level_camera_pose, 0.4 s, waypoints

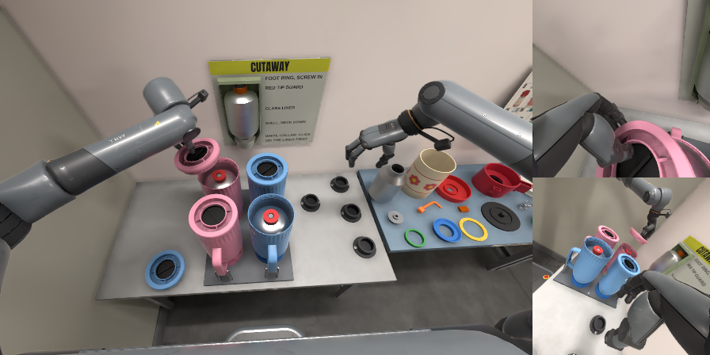R 287 492 434, 0 100 0, -99 0 15, 60, tips 17 8 124, 27 85 125, 6 85 125, -13 40 67. L -243 491 495, 20 98 -6, 75 -20 -63, 29, tips 17 -22 123, 25 -68 125, 6 -68 125, -14 -42 56. Base. Camera 869, 0 79 61, 100 0 0
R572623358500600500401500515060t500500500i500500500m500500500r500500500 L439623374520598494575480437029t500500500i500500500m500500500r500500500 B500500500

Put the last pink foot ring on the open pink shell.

L450625376509600497585491448015t502479494i499511497m500509496
